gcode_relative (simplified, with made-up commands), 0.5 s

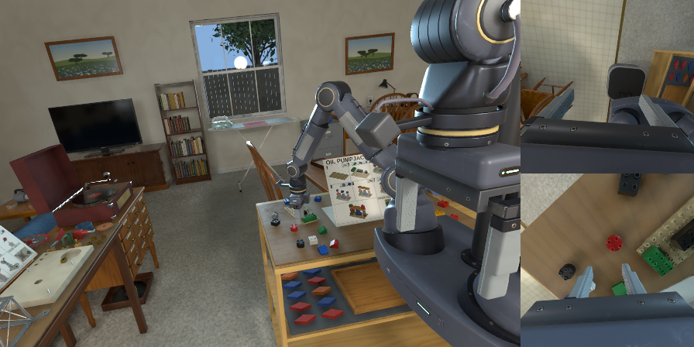R 298 -514 82, 0 -1 -100, -52 -85 0, 48. L 353 271 463, 0 0 -100, 0 -100 0, 110. Base. Camera 573 503 661, -12 -94 -33, -98 16 -11

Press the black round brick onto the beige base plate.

T1 G91 G1 X23.4 Y74.6 Z-12.9 A0.1 B0.1 C17.6 S48.4
